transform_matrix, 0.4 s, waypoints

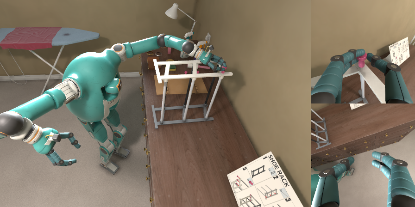R 362 -512 448, 49 31 -81, 35 -93 -13, 42, tips 0 -30 146, 12 29 146, -12 29 146. L 732 291 482, 97 0 -25, -2 -100 -6, 9, tips 0 16 145, 12 -4 143, -12 -17 148. Base. Camera 777 -698 1105, -29 63 -72, 89 46 4
right matrix: 0.796 0.351 0.493 0.362 0.220 -0.926 0.306 -0.512 0.564 -0.135 -0.814 0.448; gripper: 0.042; thumb: 0.000 -0.030 0.146; index: 0.012 0.029 0.146; middle: -0.012 0.029 0.146
left matrix: 0.249 -0.015 0.968 0.732 -0.065 -0.998 0.001 0.291 0.966 -0.063 -0.249 0.482; gripper: 0.009; thumb: 0.000 0.016 0.145; index: 0.012 -0.004 0.143; middle: -0.012 -0.017 0.148
base: 0.000 0.000 0.000

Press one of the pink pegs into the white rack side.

right matrix: 0.796 0.351 0.493 0.363 0.220 -0.926 0.306 -0.512 0.564 -0.135 -0.815 0.448
left matrix: 0.255 -0.014 0.967 0.733 -0.065 -0.998 0.002 0.292 0.965 -0.064 -0.256 0.475; gripper: 0.000; thumb: 0.000 0.015 0.147; index: 0.012 0.001 0.143; middle: -0.012 -0.009 0.145
